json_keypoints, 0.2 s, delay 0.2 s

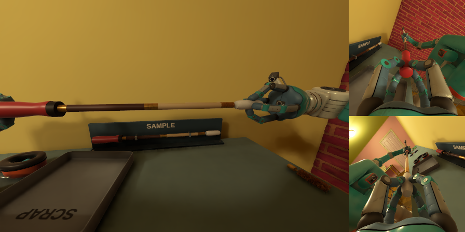R 410 -234 1054, -1 100 0, 10 0 -99, 14, tips 0 -13 122, 14 0 122, 0 14 121, -13 0 122. L 410 262 1058, -1 -100 4, -34 4 94, 21, tips 0 15 121, 16 0 121, 0 -20 122, -18 0 122. Base. Camera 169 -14 1094, 96 -14 -24, -15 -99 0
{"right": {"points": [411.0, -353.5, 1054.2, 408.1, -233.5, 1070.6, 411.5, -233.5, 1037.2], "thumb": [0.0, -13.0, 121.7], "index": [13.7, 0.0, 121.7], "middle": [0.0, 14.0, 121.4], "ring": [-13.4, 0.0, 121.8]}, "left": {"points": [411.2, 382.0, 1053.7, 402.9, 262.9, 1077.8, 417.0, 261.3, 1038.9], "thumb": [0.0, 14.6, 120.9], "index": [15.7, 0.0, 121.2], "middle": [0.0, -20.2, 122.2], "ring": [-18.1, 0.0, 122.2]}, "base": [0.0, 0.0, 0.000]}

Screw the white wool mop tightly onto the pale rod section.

{"right": {"points": [410.3, -353.7, 1051.1, 415.6, -233.7, 1059.3, 403.1, -233.8, 1043.5], "thumb": [0.0, 15.9, 98.7], "index": [-25.3, 0.0, 85.2], "middle": [0.0, -24.1, 86.4], "ring": [25.2, 0.0, 85.2]}, "left": {"points": [408.2, 381.8, 1053.3, 394.5, 262.2, 1062.2, 419.4, 261.6, 1053.4], "thumb": [-2.0, -3.9, 108.3], "index": [-18.9, -9.0, 91.7], "middle": [-6.0, 24.7, 79.4], "ring": [23.9, -7.0, 84.2]}}
